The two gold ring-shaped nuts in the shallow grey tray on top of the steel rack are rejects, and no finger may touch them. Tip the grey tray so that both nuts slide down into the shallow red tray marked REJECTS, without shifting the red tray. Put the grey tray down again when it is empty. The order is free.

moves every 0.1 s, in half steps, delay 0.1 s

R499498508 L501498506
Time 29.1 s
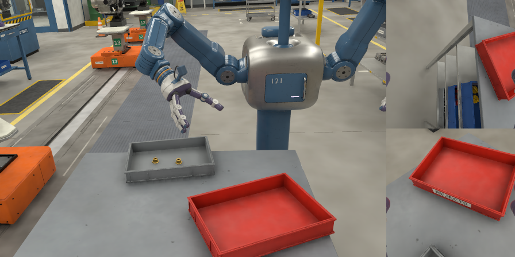C525 R502596474562557446432504426127t500425646i512574647m488574647e475544589 L635597456462567436409461513126t500575645i512426647m488426647e666527573

R493494509 L504494503
R495486509e520486453 L503484504e484500456
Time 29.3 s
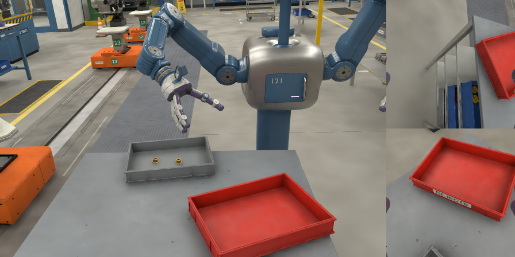C525 R501596474562557446432504426127t500425646i512574647m488574647e475544589 L635596456462567436409461513126t500575645i512426647m488426647e666527574

R497476508e520472453 L503474504e484488456
R497464508e520462453 L503464506e484476456
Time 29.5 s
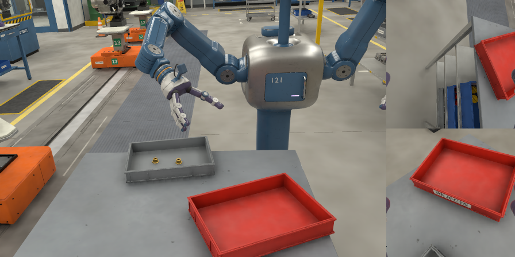C525 R501593474562557446432504426127t500425646i512574647m488574647e475542589 L635594456463567436409461513126t500575645i512426647m488426647e666525574

R497454508e522456453 L503454506e484472458
R497444508e524450454 L503444506e483468460
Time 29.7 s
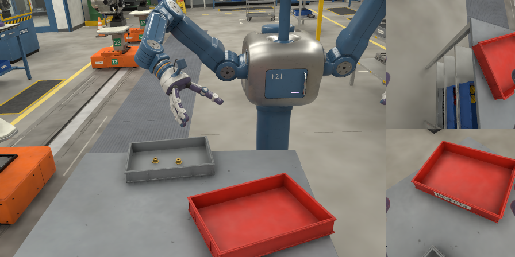C525 R501588474562557446432504426127t500425646i512574647m488574647e475538589 L635589456462567436409461513126t500575645i512426647m488426647e666520574

R497448510e524452452 L503446506e482468458
R497454508e522454453 L503452506e484470456
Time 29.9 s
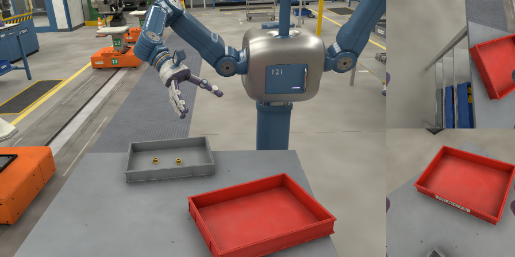C525 R501583474562557446432504426127t500425646i512574647m488574647e475533590 L635583456463567436409461513126t500575645i512426647m488426647e666515574

R497458508e522454451 L504456503e484470454
R497458508e522454451 L504456503e484470454
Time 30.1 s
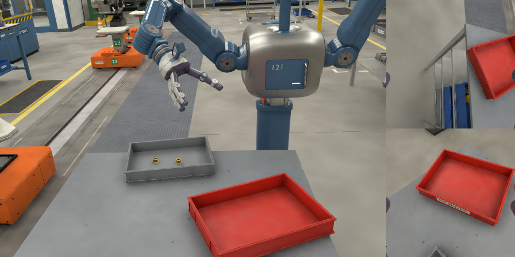C525 R501578474562557446432504426127t500425646i512574647m488574647e475528590 L635579456463567436409461513126t500575645i512426647m488426647e666511574

R497456508e522454451 L503454504e482470454
R497458508e522456451 L503458506e482472454
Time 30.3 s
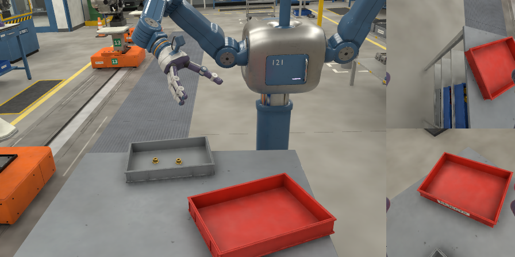C525 R501574474562557446432504426127t500425646i512574647m488574647e475524590 L635574456462567436409461513126t500575645i512426647m488426647e666506574

R497458510e522456451 L503458506e484472454
R497456508e522454451 L503454506e484470454
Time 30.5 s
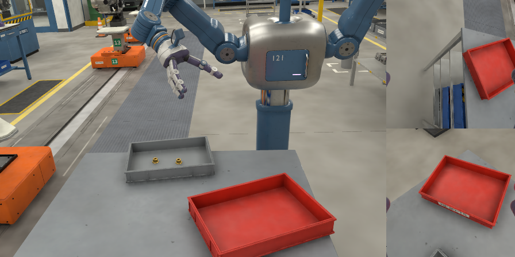C525 R501569474562557446432504426127t500425646i512574647m488574647e475519590 L635570456463567436409461513126t500575645i512426647m488426647e666502574

R497456508e523454448 L503454506e482470454
R497456508e523454448 L503456506e482470452
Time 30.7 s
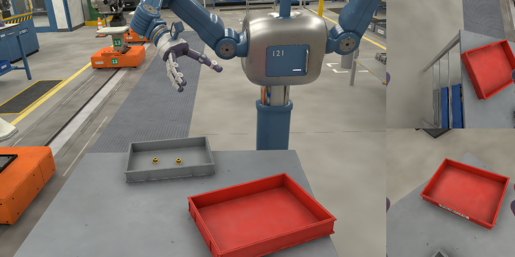C525 R501565474562557446432504426127t500425646i512574647m488574647e475515590 L635565456462567436409461513126t500575645i512426647m488426647e666497575

R497456510e523454448 L504456503e482470452
R497458510e522454449 L504456503e482472452
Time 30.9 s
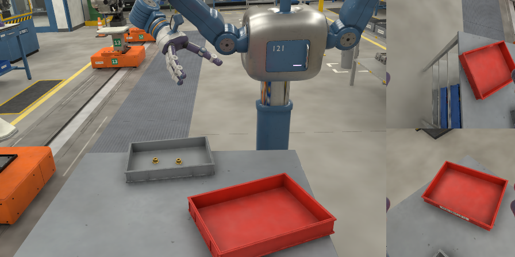C525 R501560474562557446432504426127t500425646i512574647m488574647e475510590 L635561456463567436409461513126t500575645i512426647m488426647e666493575

R497458510e523454448 L503456506e482472452
R497458508e523454448 L503456506e482470452
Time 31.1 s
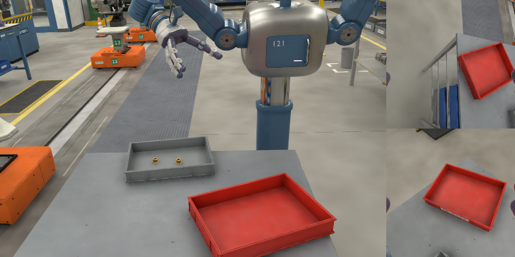C525 R501556474562557446432504426127t500425646i512574647m488574647e475506590 L635556456462567436409461513126t500575645i512426647m488426647e666488575

R495462509e523454447 L503460506e483472450
R495470511e521458445 L505468505e483474448
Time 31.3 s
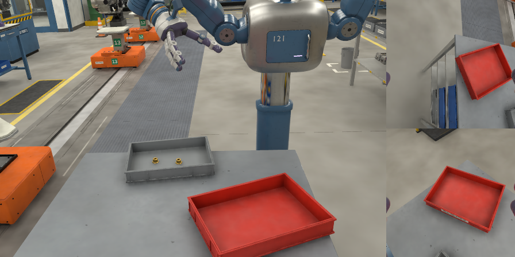C525 R501551474562557446432504426127t500425646i512574647m488574647e474501590 L635552456462567436409461513126t500575645i512426647m488426647e666484575

R497480510e521468447 L504478503e483486448
hold
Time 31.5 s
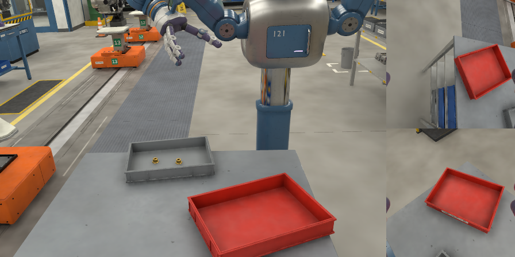C525 R501549474562557446432504426127t500425646i512574647m488574647e474498590 L635550456462567436409461513126t500575645i512426647m488426647e667480574

hold
hold
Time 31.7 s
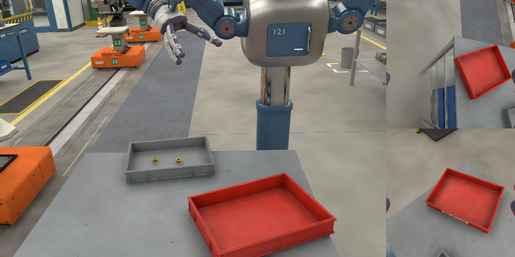C525 R501549474562557446432504426127t500425646i512574647m488574647e474498590 L635550456462567436409461513126t500575645i512426647m488426647e667480574

hold
hold
R502512498507514495500t500506500i500493500m500493500
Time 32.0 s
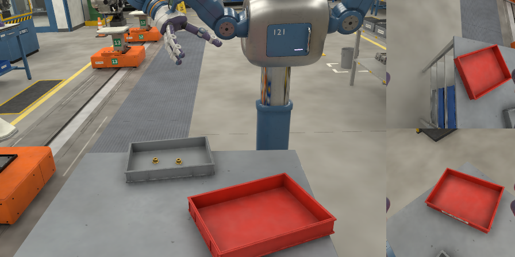C525 R501549474562557446432504426127t500425646i512574647m488574647e474498590 L635550456462567436409461513126t500575645i512426647m488426647e667480574

R506528483513526490500t500512500i500488500m500488500
R507538477515532488500t500511500i500489500m500489500
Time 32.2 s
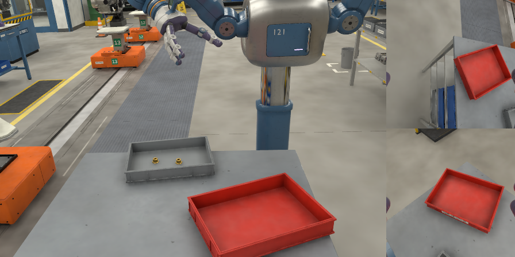C525 R502551473560558444428508431124t500429646i512569647m488569647e475498588 L635550456462567436409461513126t500575645i512426647m488426647e667480574

R505540479513532488500t500509499i500490499m500490499
R504540485513532488500t500507500i500489500m500489500
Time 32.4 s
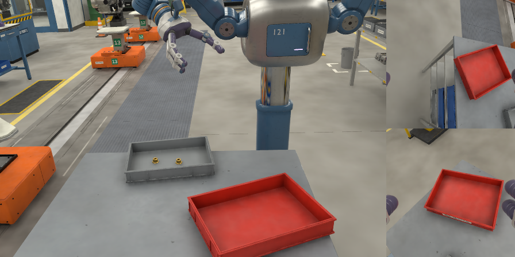C525 R503556469556558441421515440108t500437646i512561647m488561647e476497586 L635550456462567436409461513126t500575645i512426647m488426647e667480574

R501542490515532488500t500506500i500489500m500489500
R497542492513532490500t500506500i500488500m500488500 L503496508
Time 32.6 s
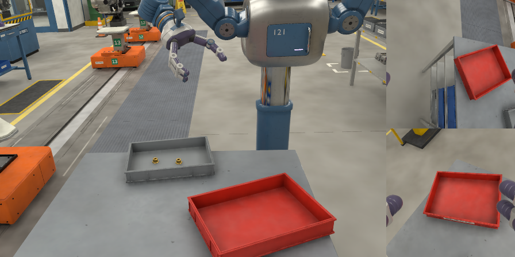C525 R504560466552558437416521450097t500441646i512555647m488555647e477497584 L635550456462567436409461513126t500575645i512426647m488426647e667480574

R497544492513532492500t500507500i500489500m500489500
R494544497513532492500t500508500i500489500m500489500
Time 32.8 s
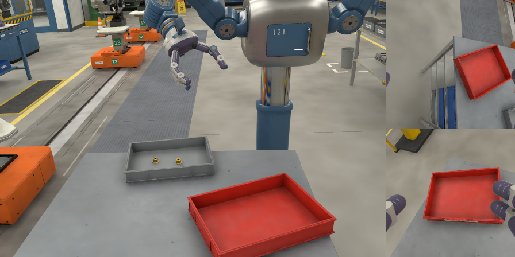C525 R504565464546560434412526461086t500445646i512548647m488548647e479497582 L635550456463567436409461513126t500575645i512426647m488426647e667480574

R492544499513534492500t500508500i500489500m500489500
R490544503513534492500t500509500i500495500m500495500
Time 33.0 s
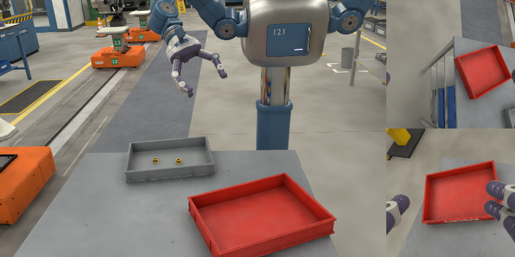C525 R503571463541561432409531473075t500450646i512541647m488541647e480497580 L635550456462567436409461513126t500575645i512426647m488426647e667480574

R489544506513530492500t500509500i500495500m500495500
R489526508507520495500t500509500
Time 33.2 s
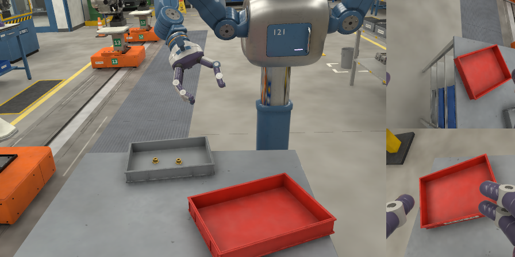C525 R503576462534563431407535486066t500455646i512537647m488537647e481497577 L635550456462567436409461513126t500575645i512426647m488426647e667480574

R491506509504508499500t500500499i500497500m500497500
Rt500507499i500492499m500492499
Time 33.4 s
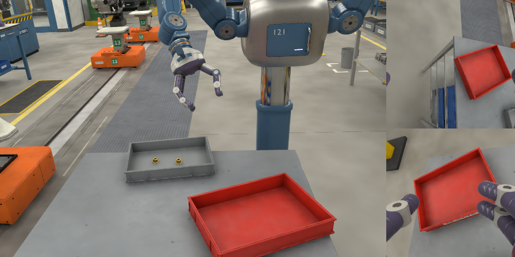C525 R502579462531564430407537492059t500460646i512535647m488535647e482497577 L635550456462567436409461513126t500575645i512426647m488426647e667480574

Rt500503500i500498500m500498500
Rt500510499i500495499m500495499
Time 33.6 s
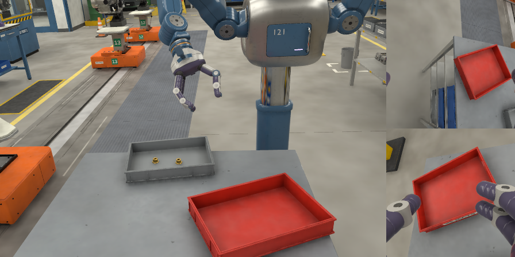C525 R502579462531565430407536492053t500462645i512532646m488532646e482497577 L635550456462567436409461513126t500575645i512426647m488426647e667480574

Rt500501500i500504500m500504500
R493494509
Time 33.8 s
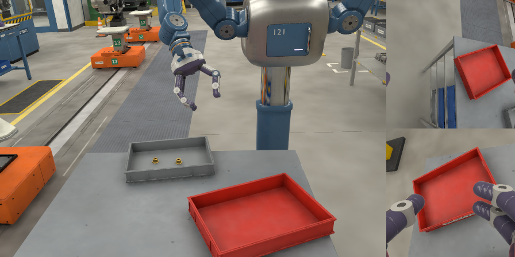C525 R502579462531565430407536492048t500466645i512531646m488531646e482497577 L635550456462567436409461513126t500575645i512426647m488426647e667480574

R493492511
hold
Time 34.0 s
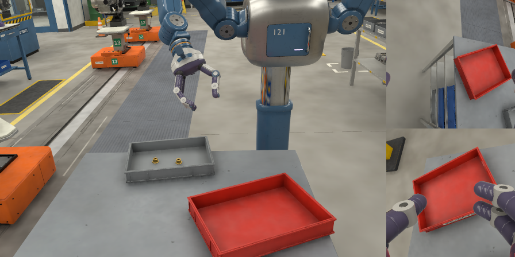C525 R502578462531565430407536492052t500465645i512534646m488534646e482496577 L635550456462567436409461513126t500575645i512426647m488426647e667480574

hold
hold
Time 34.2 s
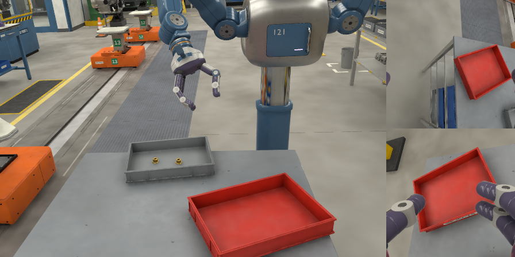C525 R503578462531565430407536492054t500464645i512535646m488535646e482496577 L635550456462567436409461513126t500575645i512426647m488426647e667480574

hold
R491498509
R489508509504508499500
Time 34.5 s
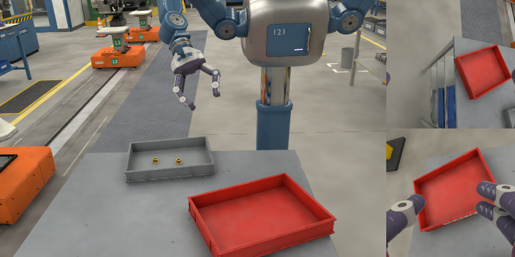C525 R502578462531565430407536492054t500464645i512535646m488535646e482497577 L635550456462567436409461513126t500575645i512426647m488426647e667480574

R487526512508520497500
R482548515511534494500
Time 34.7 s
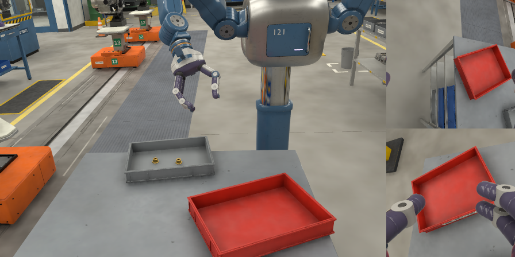C525 R502581462528566430407538499054t500464645i512535646m488535646e482497576 L635550456462567436409461513126t500575645i512426647m488426647e667480574

R475572521518548496500
R470594534524560497500
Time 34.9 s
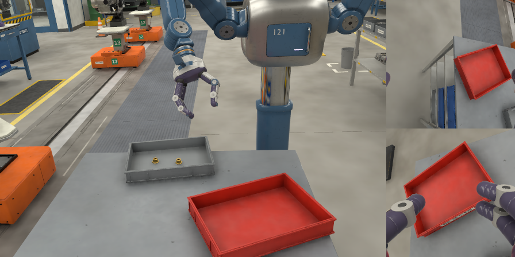C525 R500589463518569430409539516054t500464645i512535646m488535646e484497573 L635550456462567436409461513126t500575645i512426647m488426647e667480574

R461608556526572501500
R448614579527578507500
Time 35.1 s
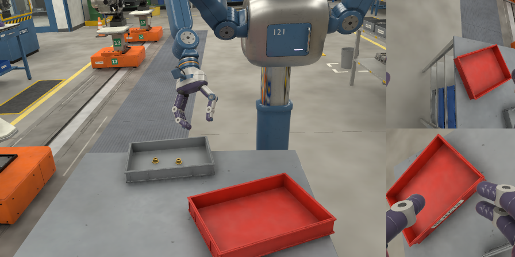C525 R496601468501576435417537542054t500464645i512535646m488535646e487497568 L635550456463567436409461513126t500575645i512426647m488426647e667480574

R441614607524584513500
R438602629521584521500
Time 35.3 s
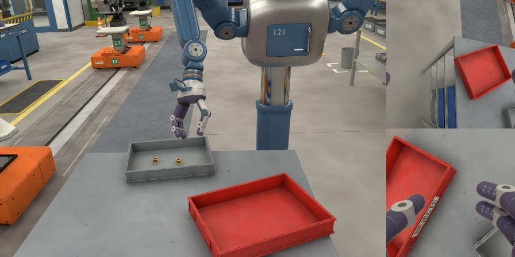C525 R489613479480581445433530568054t500464645i512535646m488535646e490499563 L635550456463567436409461513126t500575645i512426647m488426647e667480574

R438578641520578530500
R439554647517570534500
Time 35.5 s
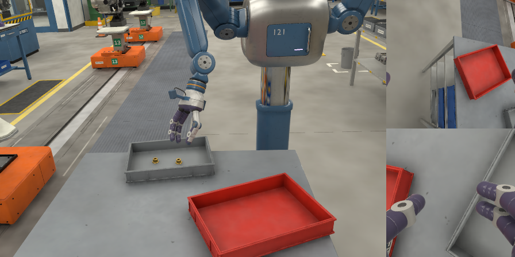C525 R482622493459581459452519586054t500464645i512535646m488535646e494501557 L635550456463567436409461513126t500575645i512426647m488426647e667480574

R448528640513560537500
R456510623511548537500
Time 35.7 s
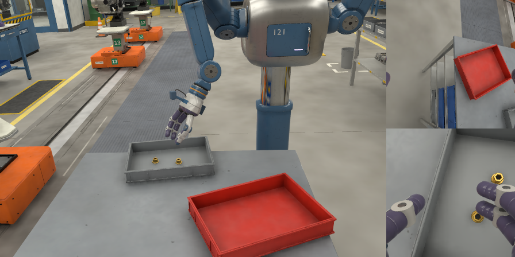C525 R476626508441576473471510595054t500464645i512535646m488535646e497504552 L635550456462567436409461513126t500575645i512426647m488426647e667480574

R465498599508536533500
R473492574506526528500
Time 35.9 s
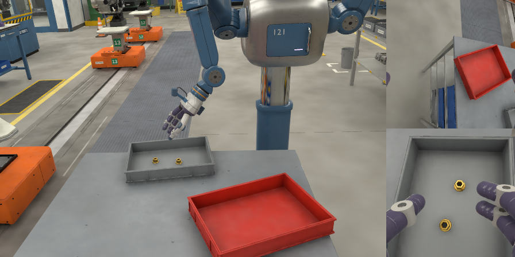C525 R473625519430570484482505598054t500464645i512535646m488535646e500506549 L635550456463567436409461513126t500575645i512426647m488426647e667480574

R486492544502514518500
R492496519501506508500
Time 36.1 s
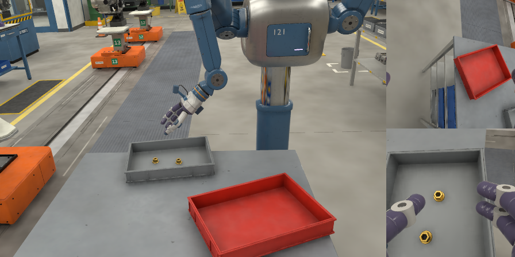C525 R471625523425565489488503599054t500464645i512535646m488535646e502507547 L635550456462567436409461513126t500575645i512426647m488426647e667480574

hold
R497498504
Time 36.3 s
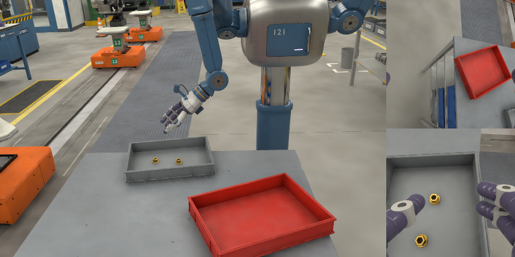C525 R471625524424564490489503599054t500464645i512535646m488535646e503507547 L635550456462567436409461513126t500575645i512426647m488426647e667480574

hold
R498500512t500507500i500493500m500493500
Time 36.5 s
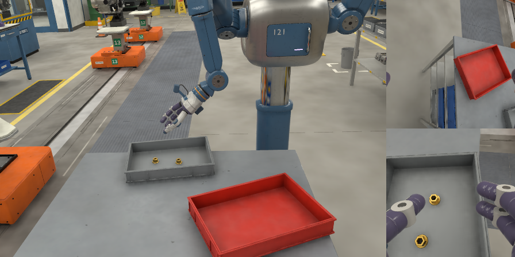C525 R471625524424564490489503599054t500464645i512535646m488535646e503507547 L635550456462567436409461513126t500575645i512426647m488426647e667480574

R497508539498496500500t500512500i500488500m500488500
R496520563494492499500t500512500i500488500m500488500
